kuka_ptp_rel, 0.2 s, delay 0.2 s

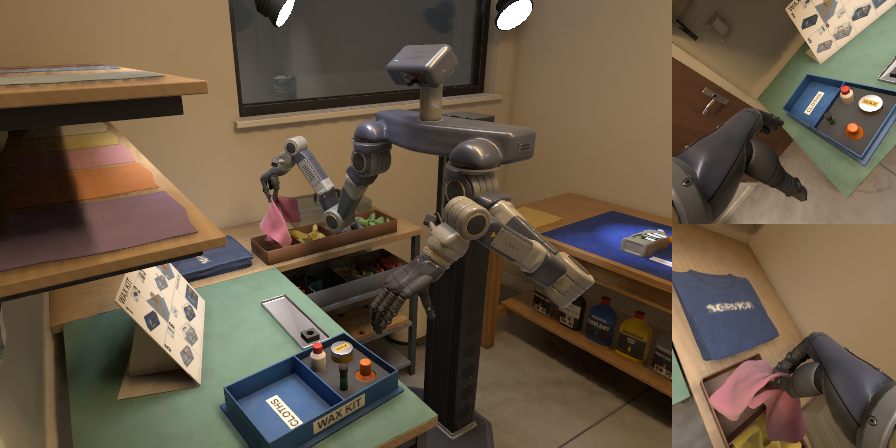R joints 83 39 -14 105 16 -106 -1, 256 -616 1035, 0 0 -100, 52 -85 0, 0, tips 14 37 125, 23 50 125, 6 51 126, -10 43 56, -22 42 51. L joints 87 64 -61 110 77 -87 -7, 417 360 1063, 0 0 -100, -94 33 0, 96, tips 15 12 123, 21 -106 124, 4 -106 125, -13 -107 122, -28 -104 102. Torso joints 616. Base. Camera 955 988 1576, -49 -80 -35, -85 53 -3

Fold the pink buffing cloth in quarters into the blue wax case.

R: PTP_REL {A1 -1.40, A2 3.63, A3 0.58, A4 -0.31, A5 0.40, A6 -3.19, A7 1.49}
R: GRIP(0.2)
